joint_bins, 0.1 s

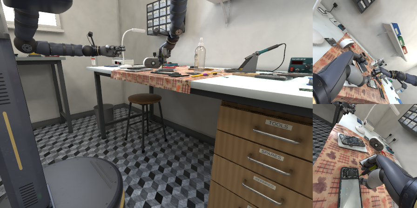R joints 91 16 -137 69 8 19 87, 603 -22 816, 4 15 -99, 36 92 16, 22, tips 14 28 124, 24 66 126, 6 65 125, -10 41 63, -22 39 58. L joints -17 27 7 103 121 -36 -4, 470 230 905, 29 -96 0, -96 -29 0, 35, tips 15 -22 124, 24 -72 125, 6 -72 125, -10 -40 66, -22 -39 59. Torso joints 703. Base. Camera -69 -724 856, 63 72 -29, 75 -66 0

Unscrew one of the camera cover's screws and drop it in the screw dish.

129 131 131 145 139 90 137 61 128 128 128 128 128 128 128 128 128 128 128 129 128 128 128 128 128 128 128 128 128 128 92 128 128 128 128 128 128 128 128 128 128 128 128 128 128 128 128 128 128 128
